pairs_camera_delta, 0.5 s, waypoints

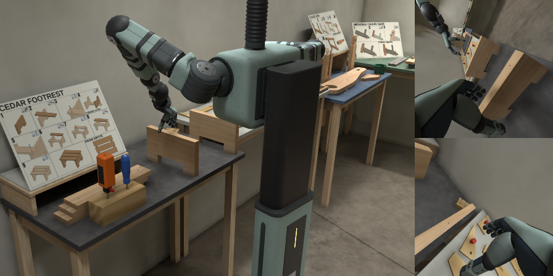R 85 -177 2049, -2 92 39, -81 -24 54, 80, tips 13 -7 104, 17 85 105, 3 86 105, -11 86 102. L -160 -42 1772, -28 83 49, -51 30 -80, 67, tips 13 0 105, 18 -80 106, 3 -79 106, -11 -80 102. Base. Camera 832, 2 -92 -38

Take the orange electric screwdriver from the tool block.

R: position x=+0 y=+0 z=+1 grip=+1 middle middle_x=+0 middle_y=+1 middle_z=+0 | L: position x=-67 y=-6 z=-48 rotation rx=-4.0 ry=-17.7 rz=-12.1 grip=+13 thumb thumb_x=+0 thumb_y=+10 thumb_z=-1 index index_x=+0 index_y=-9 index_z=-2 middle middle_x=+0 middle_y=-10 middle_z=-1 ring ring_x=+0 ring_y=-10 ring_z=+0 | base forward=+0 left=+0 turn_left=+0.0
